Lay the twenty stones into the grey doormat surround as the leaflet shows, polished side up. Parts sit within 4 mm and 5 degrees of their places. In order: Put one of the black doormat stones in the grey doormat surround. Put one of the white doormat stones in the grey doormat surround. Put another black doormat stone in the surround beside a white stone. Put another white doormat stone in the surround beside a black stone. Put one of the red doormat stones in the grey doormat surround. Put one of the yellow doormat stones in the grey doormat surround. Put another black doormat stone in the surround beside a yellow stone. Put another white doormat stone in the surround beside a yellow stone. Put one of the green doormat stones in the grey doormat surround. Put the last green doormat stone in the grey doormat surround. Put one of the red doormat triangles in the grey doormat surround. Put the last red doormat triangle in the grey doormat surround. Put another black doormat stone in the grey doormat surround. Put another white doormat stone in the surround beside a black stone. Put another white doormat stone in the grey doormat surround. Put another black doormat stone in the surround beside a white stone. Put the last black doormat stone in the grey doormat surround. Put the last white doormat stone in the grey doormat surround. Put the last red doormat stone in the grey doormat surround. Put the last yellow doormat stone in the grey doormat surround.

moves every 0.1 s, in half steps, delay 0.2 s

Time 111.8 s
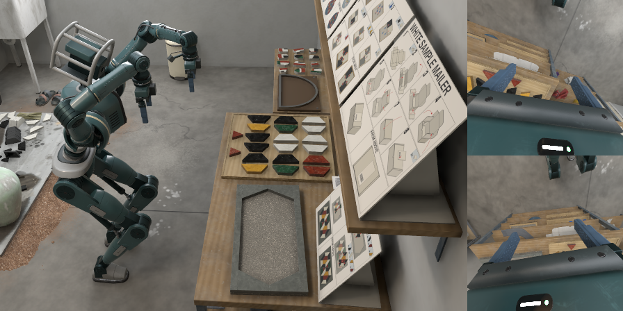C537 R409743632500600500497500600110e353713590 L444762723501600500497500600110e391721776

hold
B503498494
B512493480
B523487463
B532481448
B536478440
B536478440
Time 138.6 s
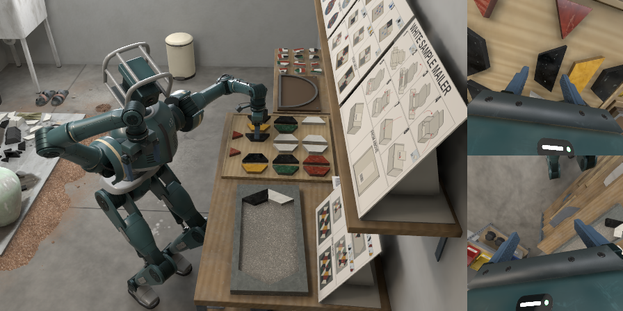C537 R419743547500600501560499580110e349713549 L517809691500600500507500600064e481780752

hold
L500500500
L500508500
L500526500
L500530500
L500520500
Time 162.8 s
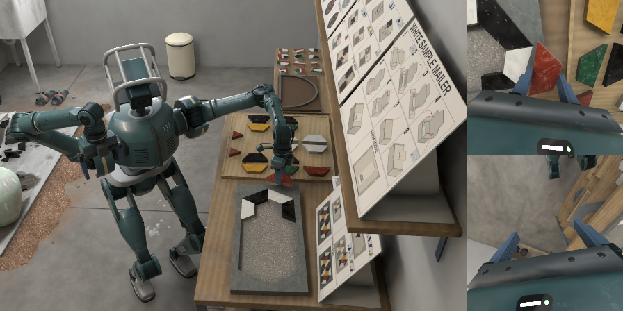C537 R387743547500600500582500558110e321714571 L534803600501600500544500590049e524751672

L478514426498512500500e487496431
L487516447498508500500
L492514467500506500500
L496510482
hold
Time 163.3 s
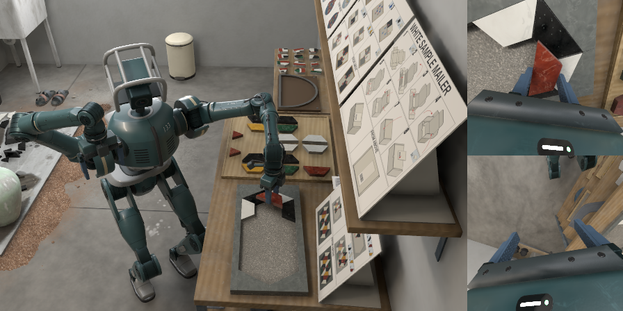C537 R387743547500600500582500558110e321714571 L527807580500600500553500585049e521750655

L500500500
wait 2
L500500500
L500504502498500500500
L500508502
L500510500
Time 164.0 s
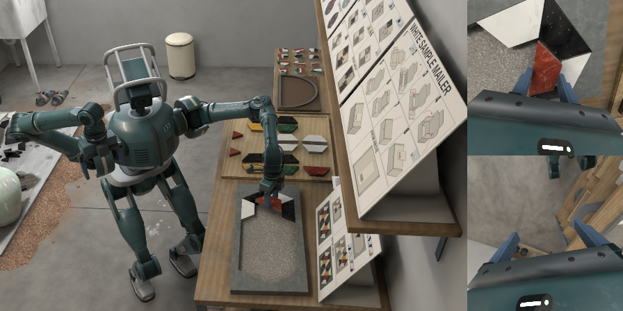C537 R387743547500600500582500558110e321714571 L527808578500600500554500584049e521751653

L500508500
L500506500
L500506502
L500506502
L500504502
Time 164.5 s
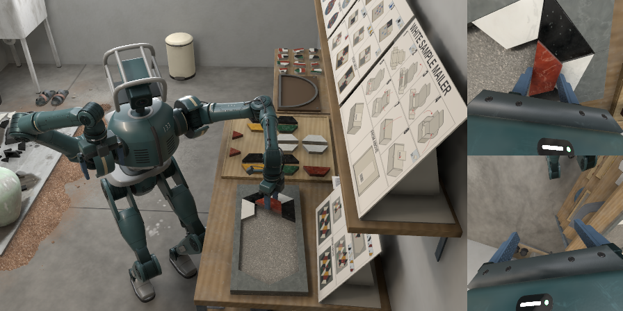C537 R387743547500600500582500558110e321714571 L527811578500600499554500584049e521752653

L500502502
hold
hold
L500500500500500500515
hold
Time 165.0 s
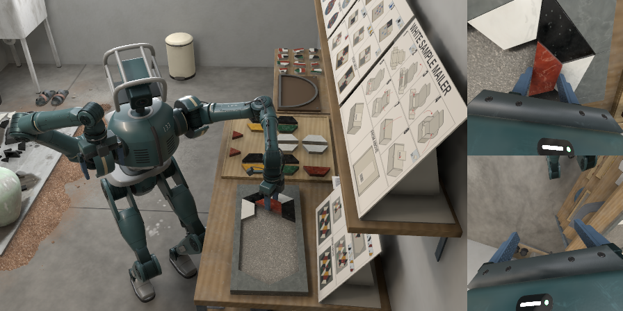C537 R387743547500600500582500558110e321714571 L527812578500600499554500584049e521752654

hold
hold
L500498500
L500488500
L498476502
L496470515500496500500
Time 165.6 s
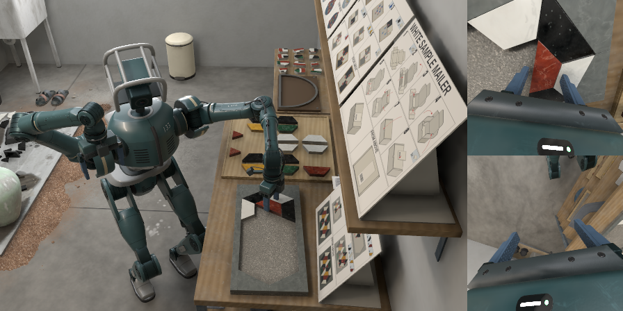C537 R387743547500600500582500558110e321714571 L527812578500600499554500584064e521752654

L492470531500492500500
L487476552500486500500
L481482573500482500500e508488574
L474488594500478502500
L470494607500474502500
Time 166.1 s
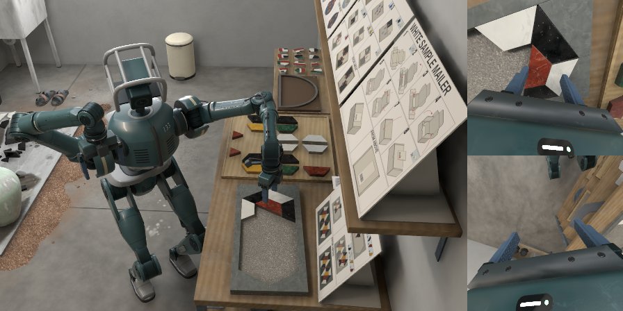C537 R387743547500600501582499558110e321714571 L524804587501600499547501588064e523749665

L470500611502470500500
L470502611502470500500
L470506607502474502500
L473510598502476502500
L478514580502480502500
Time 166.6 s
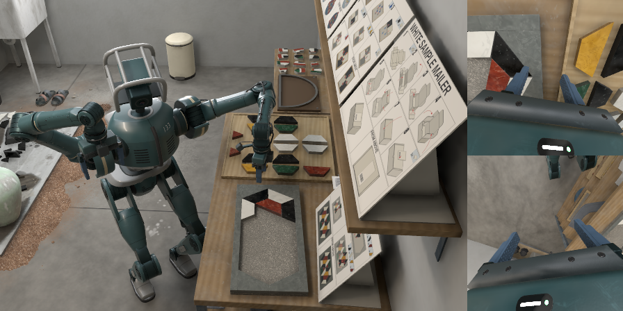C537 R387743547500600501582499558110e321714571 L517804613501600499526501597064e523753689

L484518561502484502500
L489518542502490500500
L493514525500494500500
L497508510
hold
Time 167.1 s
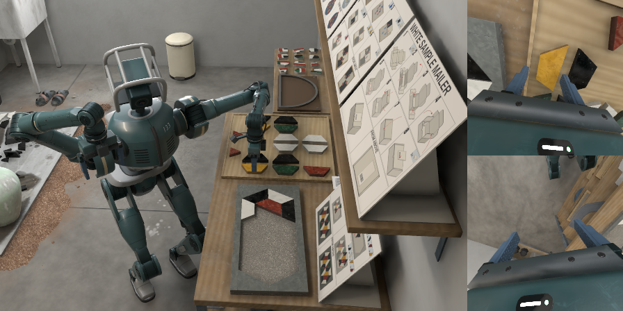C537 R387743547500600501582499558110e321714571 L512808634500600500509500600064e519765709

hold
hold
L500518500
L500534500
L500528500
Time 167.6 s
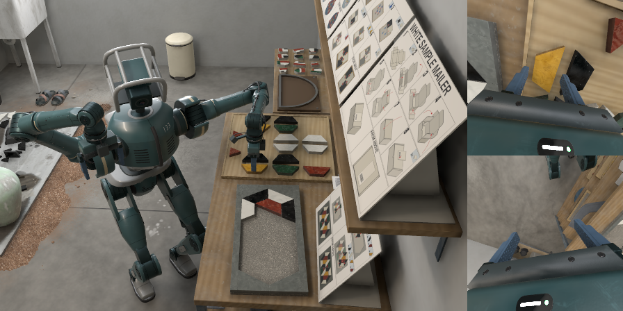C537 R387743547500600500582500558110e321714571 L512810634500600500508500600064e518766709

L500512498
L500504498
hold
hold
L502500500500500500460
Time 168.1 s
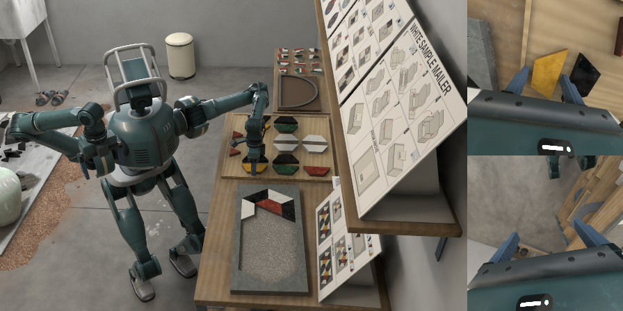C537 R387743547500600500582500558110e321714571 L512814634500600500508500600064e518767709

L502500500500500500460
L500500500500500500460
L500500500500500500460
L500500500500500500490
L500500500500500500490
L500496500500500500490
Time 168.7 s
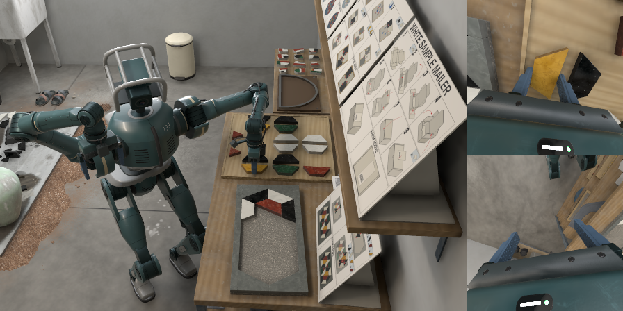C537 R387743547500600500582500558110e321714571 L512814634500600500508500600049e518767709

L500484500
L500468498
L502460482500504500500e508474481
L505460463500508500500e513460460
L508470436500514500500e518450437
L511480414500518500500e519446417
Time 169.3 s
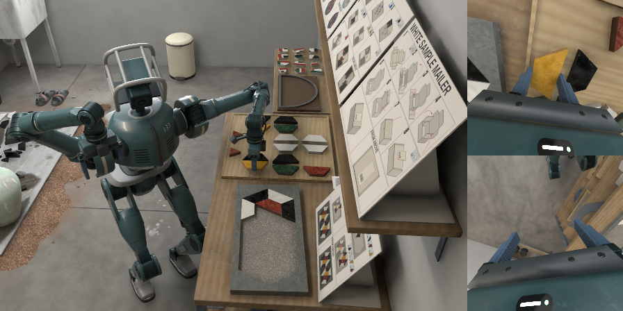C537 R387743547500600500582500558110e321713571 L512806630500600500511500599049e520762705

L514488389500522500500e516442393
L515494373500526500500e510450378
L516500365500528500500e503466368
L516504365498528498500e493478370
L516506375498528498500e484488379
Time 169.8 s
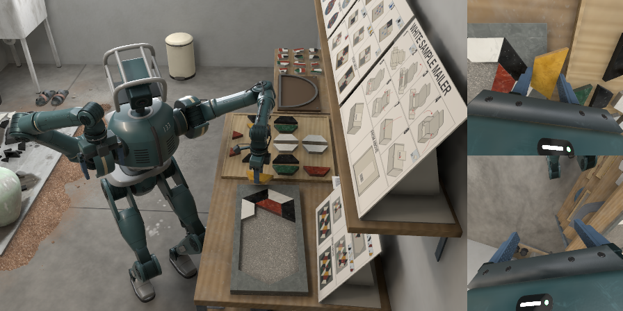C537 R387743547500600500582500558110e321714571 L516803600500600501532499595049e523748674

L515508385498526500500
L514514405498520500500
L510518426498516498500
L508516453500510498500
L505512473500506500500
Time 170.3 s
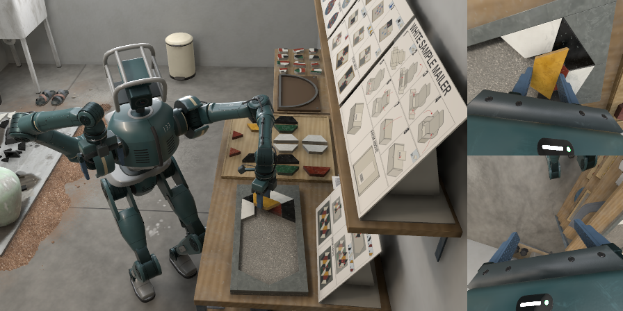C537 R387743547500600500582500558110e321714571 L519806573500600500551500586049e519748650

L502506488
hold
hold
hold
hold
hold
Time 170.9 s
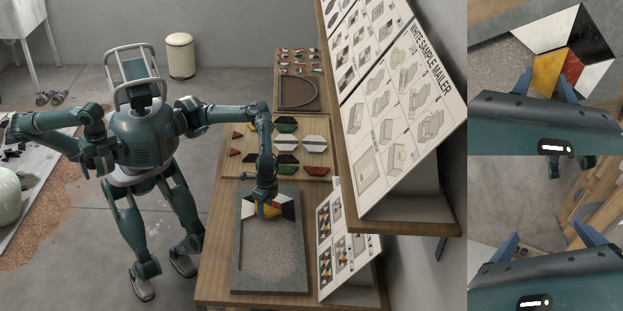C537 R387743547500600500582500558110e321714571 L520808567500600500554500584049e517751642

L502498502
hold
hold
L500498500
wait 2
L500502498
L502508498498500498500
L502510498
L500508500
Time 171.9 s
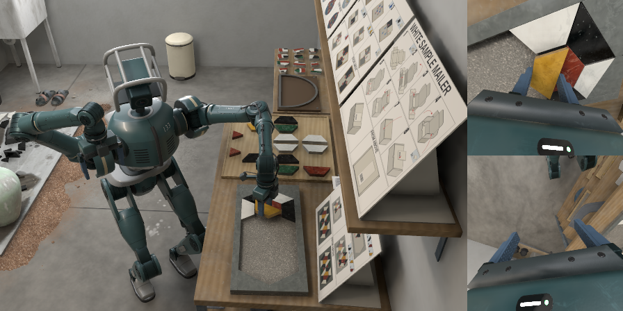C537 R387743547500600500582500558110e321714571 L520809567500600500554500584049e517751642

L500508500
L500508502
L498506502
L499504504
L499502504
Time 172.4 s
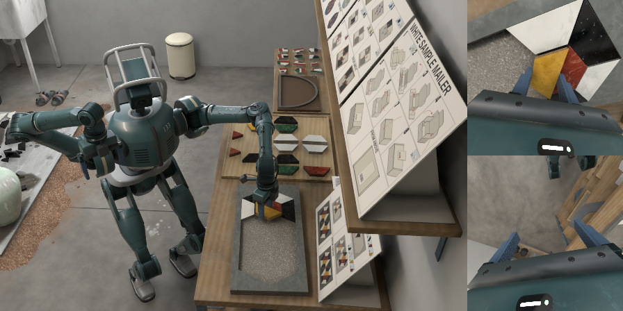C537 R387743547500600500582500558110e321714571 L520811567501600499554501584049e517752643

hold
hold
L498500500500500500515
hold
hold
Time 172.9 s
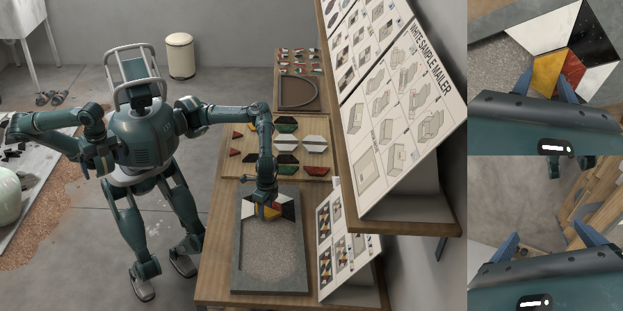C537 R387743547500600500582500558110e321714571 L520812568501600499554501584054e518752643

hold
L500498500
L500488500
L500478502e496484503
L504470516500498500500
L506468533
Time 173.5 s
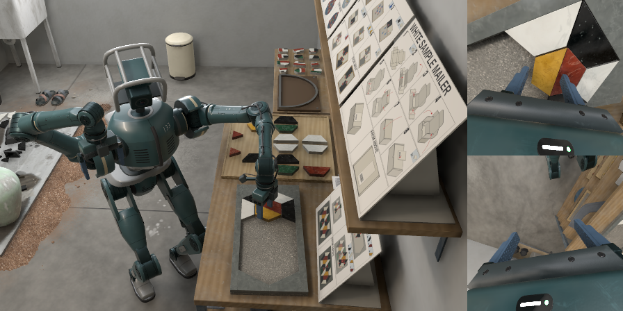C537 R387743547500600500582500558110e321714571 L520810568501600499554501584064e517751644

L512474559500496500500
L517482581500492500500
L522488604500490502500
L524494620500490502500e519506616
L527498626502490500500e510512622
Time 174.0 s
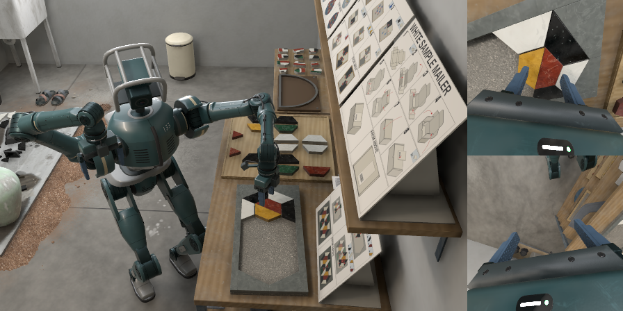C537 R387743547500600501582499558110e321714571 L523803583501600499550501586064e522749662

L524500624502490500500
L524500624502490502500
L527500626502490502500
L527500626502490500500
L525500626502490500500
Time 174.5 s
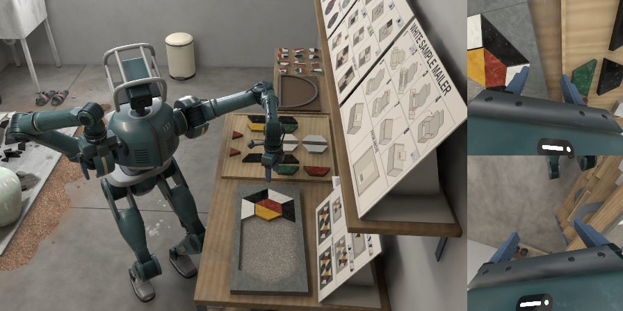C537 R387743547500600501582499558110e321714571 L530803617500600499542501591064e522757695

L525498626502490500500
L527500626502490500500
L527500626502490500500
L526500624502490502500
L522500608502490502500e454538550
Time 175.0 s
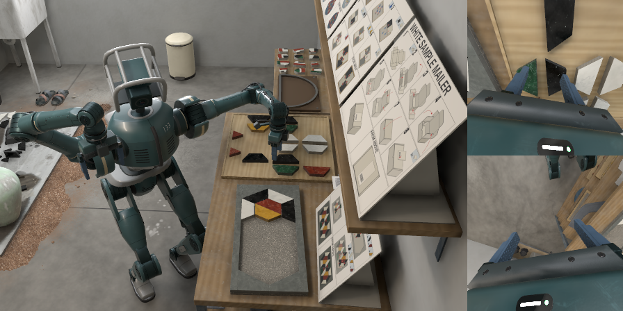C537 R387743547500600501582499558110e321714571 L537803651501600499533501594064e512776720

L520498592502492500500e457514544
L519498586504494499500e459496542
L521500598502492500500e451490545
L523500616502490500500e444482548
L525500626502490500500e438468549
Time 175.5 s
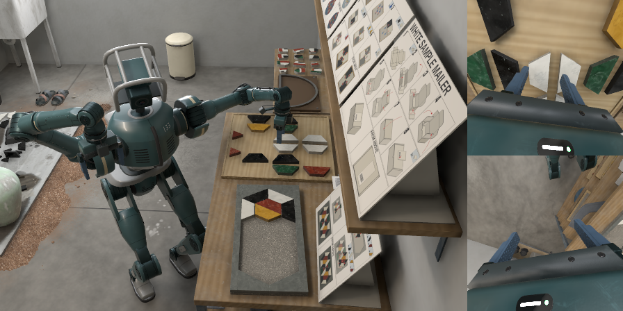C537 R387743547500600501582499558110e321714571 L543803678500600499526501597064e499780734

L524502624502490500500e441456542
Re500498502 L523504616500490500500e448448531
L522508608500492500500e456446522
L518514590502492500500e469448512
L515518571502494498500e481466507
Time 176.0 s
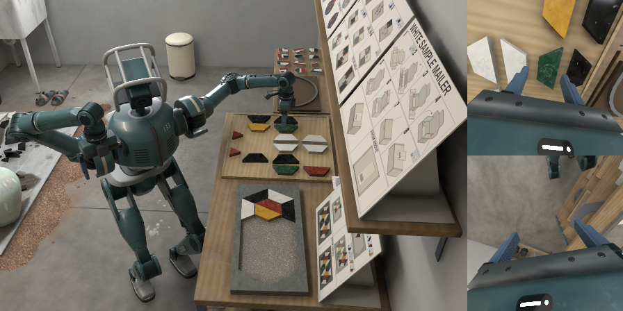C537 R387743547500600500582500558110e321713571 L550804711499600499516501599064e484768744

L510518547502496498500
L506516527
L502510512
L501504504
hold
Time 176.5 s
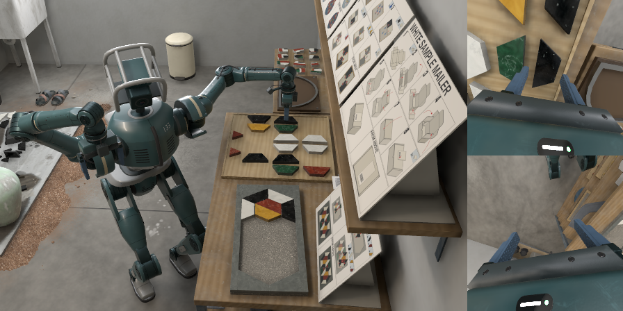C537 R387743547500600500582500558110e321713571 L553808726500600500512500599064e481764745

hold
hold
hold
L500500498
hold
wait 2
